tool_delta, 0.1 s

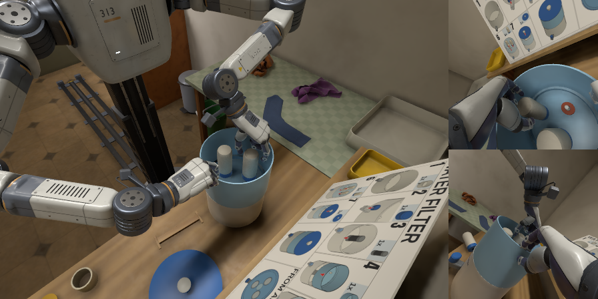R -49 514 351, 42 82 39, 60 -57 56, 0, tips 15 37 123, 24 53 125, 6 53 125, -10 43 56, -22 42 51. L 69 523 436, -1 100 -1, -91 0 42, 36, tips 15 -12 124, 15 -82 125, 6 -43 74, -10 -40 66, -21 -39 59. Base. Camera 781, -2 75 66, 100 2 0

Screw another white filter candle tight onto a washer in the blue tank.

R500500500499500500499t502516494i498491496m500490494r500499500l501500500 L500500501500499447499t500500500i500500500m500500500r500500499l500500500
